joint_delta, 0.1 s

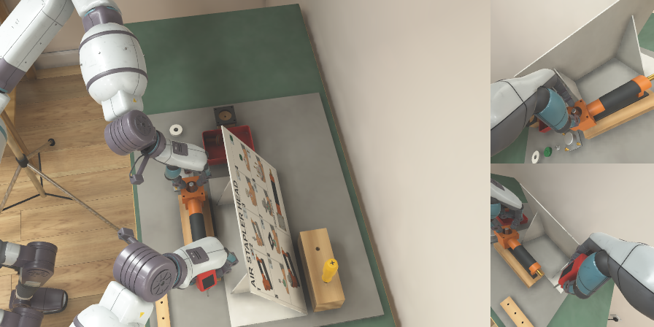R joints 134 50 -70 109 86 -79 29, 732 -127 270, 0 1 -100, 84 54 1, 35, tips 22 28 153, 31 84 154, 6 84 154. L joints -14 133 62 128 74 -76 94, 673 146 162, 2 -1 -100, -97 -22 -1, 12, tips 22 -35 153, 23 -81 155, 9 -54 81. Torso joints 273. Base. Camera 816 -545 1465, -1 50 -87, 100 4 2

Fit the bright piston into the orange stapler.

R501499500500500499501485t504538488i499476492m501485494 L521489505497523494478517t500511501i499489500m500500507 B500500500
